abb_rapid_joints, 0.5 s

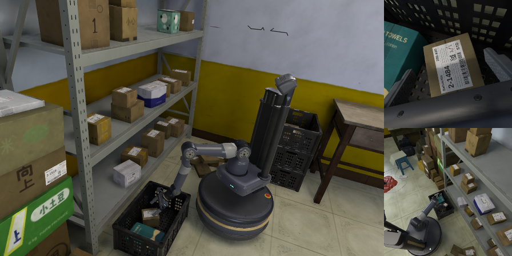R joints 26 96 68 -7 -28 2, 585 -243 150, 64 -25 -73, -36 -93 1, 110. Torso joints 98. Camera 1264 911 1517, -56 -69 -45, -80 58 12
MoveAbsJ [26.2,96.0,68.5,-7.3,-28.1,2.4], vmax, fine, tool0;
g_MoveTo 110.0;
Set_torso [98.3];

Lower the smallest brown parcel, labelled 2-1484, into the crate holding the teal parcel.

MoveAbsJ [25.5,76.9,86.3,-2.3,-16.2,0.9], vmax, fine, tool0;
